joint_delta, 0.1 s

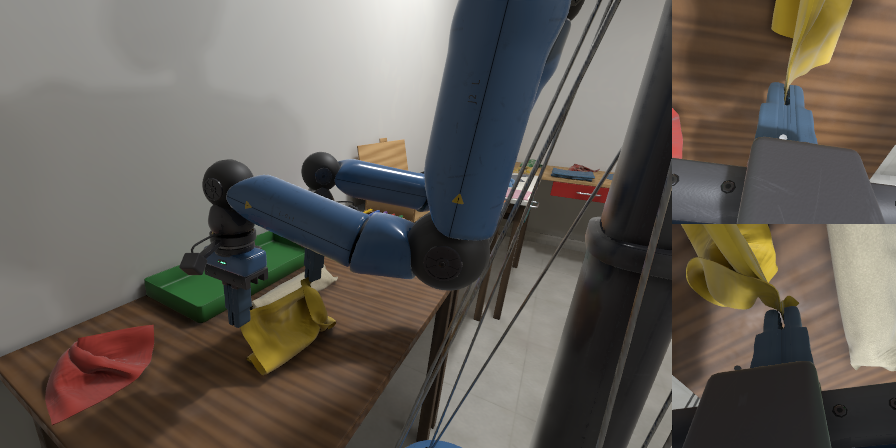R joints -44 10 91 -3 -99 -33, 398 71 111, 6 -1 -100, 97 -24 6, 3. L joints 11 -4 108 0 -106 -101, 398 279 114, -3 0 -100, -100 0 3, 2. Torso joints 777. Base. Camera -2 626 456, 50 -80 -32, -84 -54 4

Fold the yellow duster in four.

R494494551489467476501 L502483560504493499500 B500500500
